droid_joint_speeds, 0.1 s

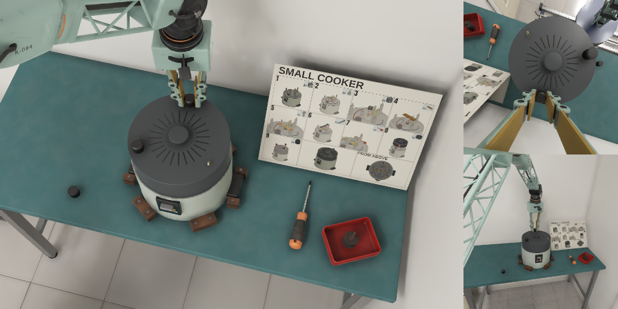R joints 27 46 81 0 54 142, 828 -414 1015, 0 0 -100, -19 98 0, 28. Torso joints 146. Base. Camera 168 -679 2141, 43 10 -90, 24 -97 0

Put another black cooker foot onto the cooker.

[0.00, 0.01, 0.00, 0.00, 0.00, 1.34, 1.00, 0.000, 0.000, 0.000, 0.00]
